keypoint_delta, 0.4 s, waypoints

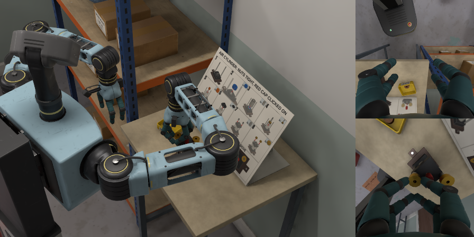R 4 1127 1076, -2 100 -8, 97 0 -23, 19, tips 19 -17 130, 19 18 131, -19 4 127, -19 -7 127. L -221 1096 1177, 0 100 0, -49 0 87, 72, tips 19 44 131, 19 -44 131, -19 -44 131, -19 44 131. Base. Camera 1255, 0 69 72, 100 -1 0

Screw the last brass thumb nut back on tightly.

R498496501503501506489501494t500499500i500501500m500501500r500498500 L500500500502500496498500504t500500500i500500500m500500500r500501500 B500500500
